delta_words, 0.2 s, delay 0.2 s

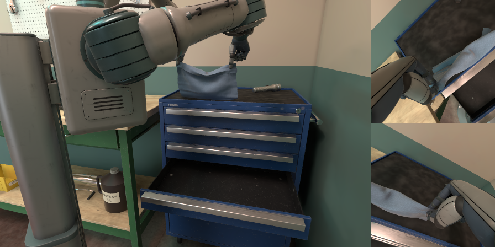R 200 53 988, -19 98 10, 40 -2 92, 0, tips 14 39 121, 19 51 120, 7 32 70, -8 29 64, -17 31 56. L -34 42 1054, -8 89 -44, -35 -44 -83, 0, tips 14 -43 119, 17 -57 121, 7 -32 70, -8 -29 64, -17 -31 56. Camera 606, -1 30 95, 100 2 0

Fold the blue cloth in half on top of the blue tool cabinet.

R left 21 up 74 near 24 tipaway 3 ccw 1 open 1t502513495i502486495m500500500r500499498l500500501 L left 20 up 78 near 24 tipnear 12 cw 2 tipleft 1t504478488i505527488m500500500r500500498l500500501
